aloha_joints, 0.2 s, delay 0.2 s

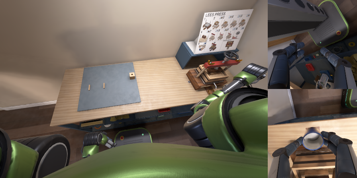R joints 63 35 85 -16 -83 -157, 333 -797 949, 0 0 -100, -1 100 0, 44, tips 0 -30 144, 12 31 146, -12 31 147. L joints -1 -53 135 -1 -74 -131, 109 153 758, -32 -47 -82, 60 57 -56, 44, tips 0 31 146, 12 -30 147, -12 -30 147. Torso joints 577. Base. Head -9 60. Camera 97 -12 1566, 49 -7 -87, -15 -99 0
[-0.026, -0.924, 2.363, -0.009, -1.296, -2.280, 0.35, 0.000, 0.031, 0.146, 0.012, -0.030, 0.147, -0.012, -0.030, 0.147, 1.107, 0.617, 1.476, -0.287, -1.449, -2.748, 0.35, 0.000, -0.030, 0.144, 0.012, 0.031, 0.146, -0.012, 0.031, 0.147, 0.577, 0.000, 0.000, 0.000, -0.149, 1.049]

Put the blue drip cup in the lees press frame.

[-0.025, -0.924, 2.363, -0.009, -1.296, -2.281, 0.35, 0.000, 0.031, 0.146, 0.012, -0.030, 0.146, -0.012, -0.030, 0.146, 1.108, 0.545, 1.363, -0.299, -1.268, -2.693, 0.23, 0.000, -0.009, 0.138, 0.012, 0.013, 0.142, -0.012, 0.013, 0.142, 0.577, 0.000, 0.000, 0.000, -0.149, 1.049]
